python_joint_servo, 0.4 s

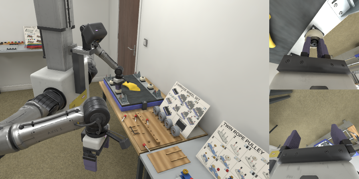R joints 151 73 -130 107 111 -104 31, 406 -448 437, 0 0 -100, 0 -100 0, 94. L joints 54 121 -96 116 92 -49 148, 143 631 124, 0 -1 -100, -42 -91 1, 23. Torso joints 346. Base. Camera 602 -872 932, -18 87 -46, 97 23 7
right.servo_j([2.631, 1.271, -2.264, 1.874, 1.932, -1.810, 0.542])
right.gripper.move(0.094)
left.servo_j([0.935, 2.112, -1.674, 2.019, 1.607, -0.847, 2.581])
left.gripper.move(0.023)
torso.move(0.346)
base.move(0.000, 0.000, 0.000)

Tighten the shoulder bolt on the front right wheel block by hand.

left.servo_j([0.930, 2.111, -1.671, 2.024, 1.593, -0.848, 2.588])
left.gripper.move(0.000)
